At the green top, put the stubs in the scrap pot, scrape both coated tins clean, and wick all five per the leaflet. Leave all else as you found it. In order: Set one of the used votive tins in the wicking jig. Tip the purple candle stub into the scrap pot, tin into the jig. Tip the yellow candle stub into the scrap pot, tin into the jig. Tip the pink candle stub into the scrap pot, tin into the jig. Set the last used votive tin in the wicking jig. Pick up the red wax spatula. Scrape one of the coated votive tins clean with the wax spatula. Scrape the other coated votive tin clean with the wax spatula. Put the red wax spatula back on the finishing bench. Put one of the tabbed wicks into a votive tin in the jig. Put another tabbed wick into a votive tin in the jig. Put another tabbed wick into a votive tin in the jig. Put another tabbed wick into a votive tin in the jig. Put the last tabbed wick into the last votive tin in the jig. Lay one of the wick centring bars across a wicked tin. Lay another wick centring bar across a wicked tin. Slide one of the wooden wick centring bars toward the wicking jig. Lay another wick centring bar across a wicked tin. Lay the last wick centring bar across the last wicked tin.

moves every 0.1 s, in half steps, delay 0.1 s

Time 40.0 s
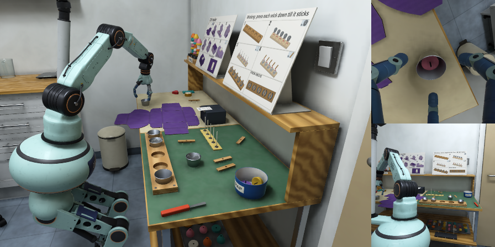C522 R433608641488598513434483573087t500449647i544525647m455526646e413512558

R502520511
R501526512
R500532507
R499534503
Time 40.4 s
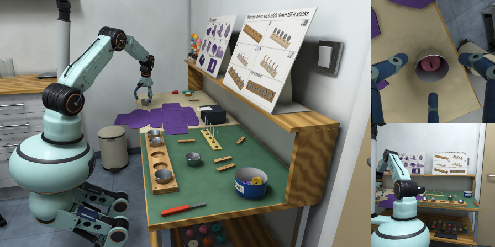C522 R434613643488598513434483573087t500449647i544525647m455526646e413515560

R500522500
hold
hold
R500500500
Rt500506499i495497500m505497500
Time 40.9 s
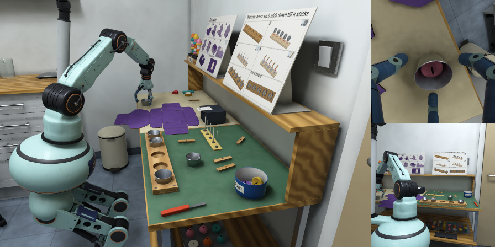C522 R434616643488598513434483573087t500449647i544525647m455526646e414517561

Rt500512499i489494500m511494500
Rt500512500
Rt500512500i489494500m510494500
Rt500511500i490494500m510494500
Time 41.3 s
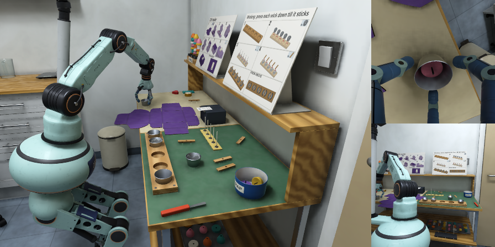C522 R434617643488598513434483573065t500460646i535520647m464521646e414517561

Rt500512500i490494500m510494500
Rt500512500i489494500m510494500
Rt500501499i497498499m502499499
Rt500504498i493495497m507496497
